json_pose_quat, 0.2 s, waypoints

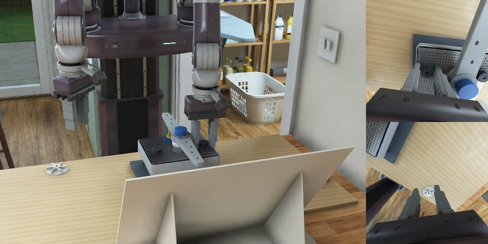R 433 -242 1056, -1 0 -100, 73 -68 -1, 34. L 495 66 992, 1 0 -100, -7 -100 0, 33. Base. Camera 1502 -314 1519, -87 28 -40, 30 95 2
{"right": {"position": [0.433, -0.242, 1.056], "rotation": [0.003, -0.918, -0.397, 0.004], "gripper": 0.034}, "left": {"position": [0.495, 0.066, 0.992], "rotation": [0.000, 0.999, -0.033, 0.004], "gripper": 0.033}, "base": [0.000, 0.000, 0.000]}

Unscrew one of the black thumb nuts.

{"left": {"position": [0.494, 0.066, 0.992], "rotation": [0.001, 0.999, -0.035, 0.007]}}
